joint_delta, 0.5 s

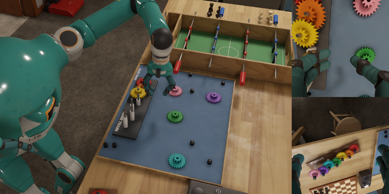R joints 125 110 -53 133 130 -91 -38, 334 -250 251, 16 23 -96, -17 96 20, 126, tips 0 -75 146, 12 74 147, -12 74 147. L joints 89 100 -48 121 -74 92 67, 419 333 106, -2 -2 -100, 94 35 -2, 34, tips 0 26 146, 12 -25 147, -12 -25 147. Torso joints 363. Base. Camera 855 -462 952, -38 61 -70, 85 53 0

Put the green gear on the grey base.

R501500501499501499500500 L533372428353407503552499t500500500i500500500m500500500 B500500500
